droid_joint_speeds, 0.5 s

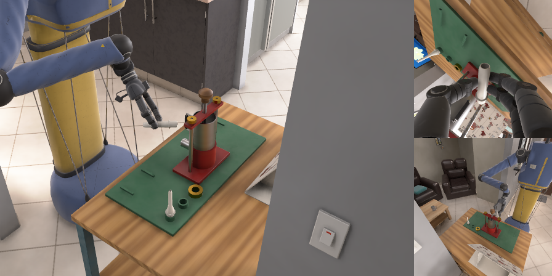R joints 46 49 -68 130 -84 -72 26, 657 -234 992, 68 -8 -73, -44 75 -49, 16, tips 0 -20 176, 15 18 177, -15 19 178. Torso joints 894. Base. Camera 1561 -1261 2030, -42 65 -63, 82 58 5

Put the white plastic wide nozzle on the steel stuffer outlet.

[0.11, 0.04, -0.27, -0.11, 0.61, 0.17, 0.53, 0.99, 0.000, 0.000, 0.000, 0.000, 0.000, 0.000, 0.000, 0.000, 0.000, 0.000, 0.000, 0.000, 0.000]
